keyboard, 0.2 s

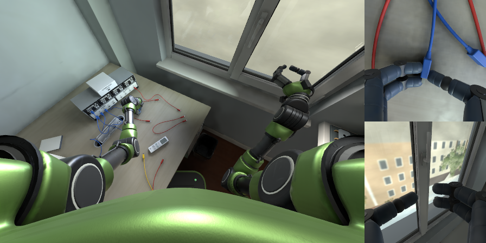R 436 343 441, -9 -14 99, -99 10 -8, 21, tips 0 -19 130, 12 19 131, -12 18 131. L -359 868 563, -15 99 6, 34 0 94, 5, tips 0 11 129, 12 -12 130, -12 -10 130. Base. Head 0 62. Camera 1620, 0 88 47, 100 0 0

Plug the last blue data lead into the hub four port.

R> a5 r13 w7 k1 q2 z3 thumb 0 -3 1 index 0 2 0 middle 0 2 0 L> r7 x5
